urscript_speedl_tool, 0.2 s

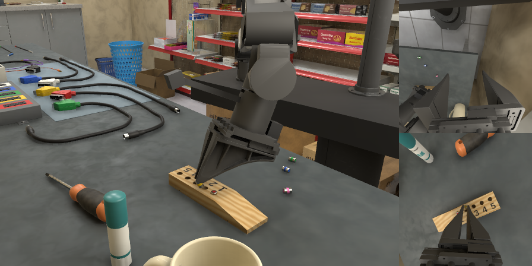R 2 271 491, -33 92 -20, -18 14 97, 8. L 343 146 483, -8 100 -2, 75 4 -66, 75. Camera 317, 0 38 92, 100 0 0

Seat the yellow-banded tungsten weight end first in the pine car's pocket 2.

speedl(in_tool([-0.023, -0.004, -0.005, 0.00, 0.00, 0.00]), a=5) # right
rq_move(238) # right
speedl(in_tool([0.000, 0.000, 0.000, 0.00, 0.00, 0.00]), a=5) # left
rq_move(0) # left
